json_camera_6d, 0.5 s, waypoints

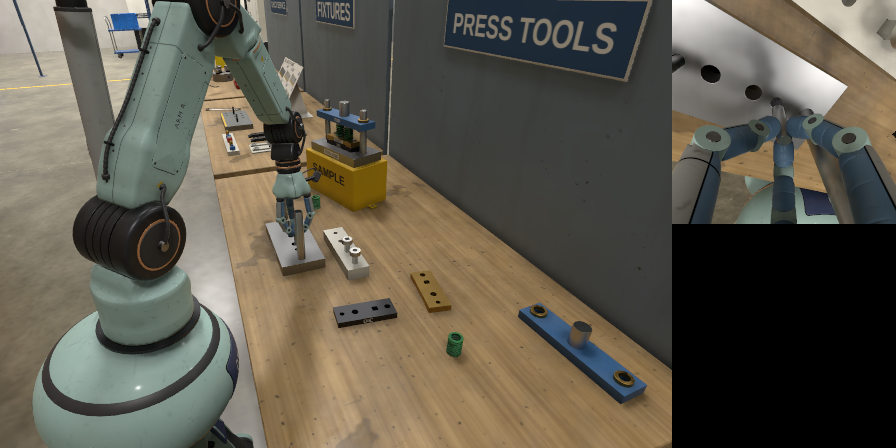R -100 13 1032, 8 93 35, 31 31 -90, 8, tips 0 -12 146, 10 5 147, -11 6 146. Base. Camera 608, -2 -87 -50
{"arm": {"position": [-0.100, 0.013, 1.032], "rotation": [0.947, -0.180, 0.266, 0.311, 0.307, -0.900], "gripper": 0.008, "thumb": [0.000, -0.012, 0.146], "index": [0.010, 0.005, 0.147], "middle": [-0.011, 0.006, 0.146]}, "base": [0.000, 0.000, 0.000]}

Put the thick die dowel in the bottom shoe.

{"arm": {"position": [-0.100, 0.023, 1.038], "rotation": [0.948, -0.178, 0.264, 0.309, 0.311, -0.899], "gripper": 0.000, "thumb": [0.000, -0.004, 0.142], "index": [-0.001, 0.000, 0.141], "middle": [0.000, 0.000, 0.140]}, "base": [0.000, 0.000, 0.000]}
